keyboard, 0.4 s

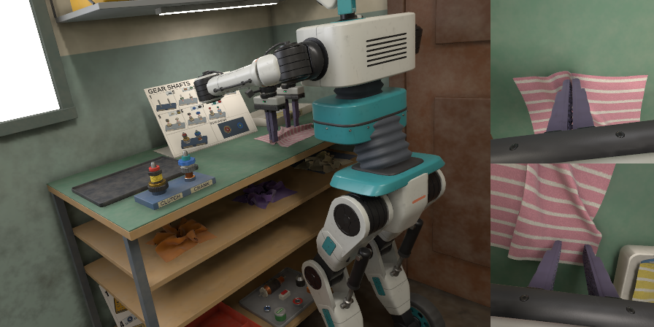R 151 415 1699, 0 100 0, -71 0 71, 36. L 56 412 1504, 0 100 1, -66 0 75, 3. Base. Camera 429, -4 31 95, 99 14 0

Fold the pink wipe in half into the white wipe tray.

R> a12 w5 q4 L> d1 r1 s1 z3
